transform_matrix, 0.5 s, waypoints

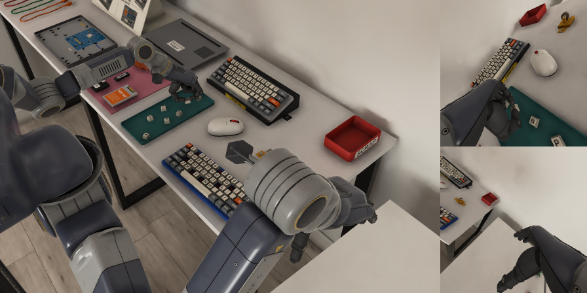R 334 -489 366, 0 0 -100, 100 0 0, 96, tips 15 -12 123, 21 106 124, 4 106 125, -13 107 122, -28 104 102. L 617 229 35, 0 0 -100, -88 48 0, 3, tips 18 -33 107, 19 -58 108, 6 -44 64, -10 -41 57, -22 -41 52. Base. Camera -2 -676 920, 44 55 -71, 74 -67 -5
right matrix: 0.000 1.000 -0.002 0.334 1.000 0.000 0.002 -0.489 0.002 -0.002 -1.000 0.366; gripper: 0.096; thumb: 0.015 -0.012 0.123; index: 0.021 0.106 0.124; middle: 0.004 0.106 0.125; ring: -0.013 0.107 0.122; little: -0.028 0.104 0.102
left matrix: -0.476 -0.880 0.003 0.617 -0.880 0.476 0.000 0.229 -0.001 -0.003 -1.000 0.035; gripper: 0.003; thumb: 0.018 -0.033 0.107; index: 0.019 -0.058 0.108; middle: 0.006 -0.044 0.064; ring: -0.010 -0.041 0.057; little: -0.022 -0.041 0.052
base: 0.000 0.000 0.000

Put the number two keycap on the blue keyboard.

right matrix: 0.000 1.000 -0.001 0.334 1.000 0.000 0.003 -0.489 0.003 -0.001 -1.000 0.366
left matrix: -0.229 -0.973 0.004 0.552 -0.973 0.229 -0.005 0.126 0.004 -0.005 -1.000 0.061; gripper: 0.000; thumb: 0.018 -0.038 0.103; index: 0.020 -0.051 0.105; middle: 0.006 -0.044 0.063; ring: -0.010 -0.042 0.056; little: -0.022 -0.042 0.051
